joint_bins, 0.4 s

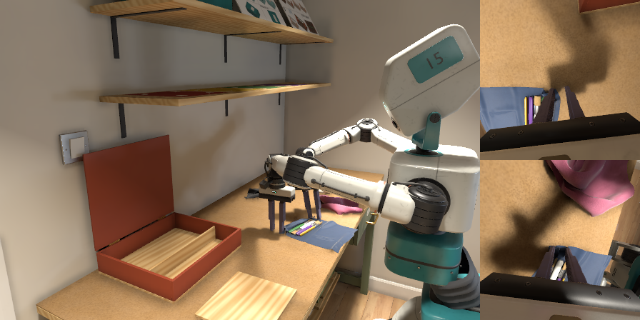R joints 108 35 -118 93 114 -80 -40, 442 -188 19, -20 0 -98, -98 -1 20, 27. L joints 100 1 -108 61 109 -81 -33, 529 -7 19, -3 0 -100, 100 1 -3, 27. Torso joints 256. Base. Camera 30 1109 596, 49 -83 -25, -86 -51 -1

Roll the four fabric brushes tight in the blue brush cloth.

127 127 128 126 128 128 127 53 128 128 128 128 128 128 128 53 128 128 128 128
